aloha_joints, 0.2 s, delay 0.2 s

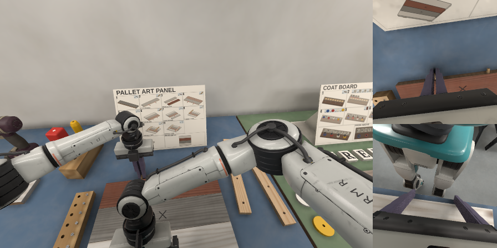R joints 80 -10 -113 90 108 -68 86, 182 93 18, -44 -6 -89, -13 99 0, 128. L joints 62 30 -73 76 -108 91 51, 496 186 14, -13 -2 -99, 13 -99 0, 6. Torso joints 377. Base. Head 0 40. Camera 155 0 575, 77 0 -64, 0 -100 0
[1.089, 0.526, -1.278, 1.326, -1.879, 1.590, 0.884, 0.05, 1.393, -0.182, -1.975, 1.566, 1.884, -1.192, 1.504, 1.00, 0.377, 0.000, 0.000, 0.000, -0.001, 0.699]

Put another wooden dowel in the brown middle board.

[1.087, 0.525, -1.279, 1.326, -1.867, 1.602, 0.884, 0.00, 1.395, -0.183, -1.975, 1.556, 1.880, -1.194, 1.502, 1.00, 0.377, 0.000, 0.000, 0.000, -0.002, 0.699]
